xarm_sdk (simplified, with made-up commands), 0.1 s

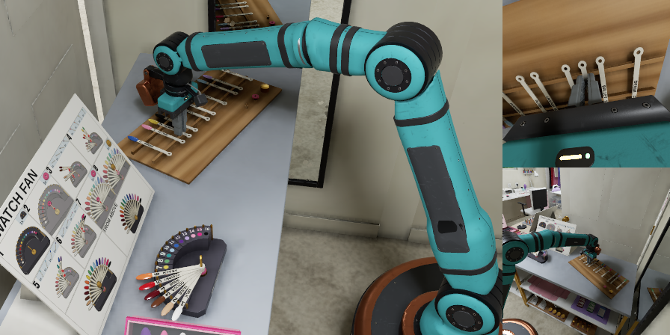R 705 -485 790, 0 0 -100, 61 80 0, 8. Camera 697 738 1729, -11 -74 -66, -99 12 3
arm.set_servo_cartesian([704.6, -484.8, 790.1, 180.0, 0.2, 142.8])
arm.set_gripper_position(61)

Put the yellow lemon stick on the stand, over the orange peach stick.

arm.set_servo_cartesian([705.5, -484.3, 800.7, 179.9, 0.2, 142.8])
arm.set_gripper_position(0)
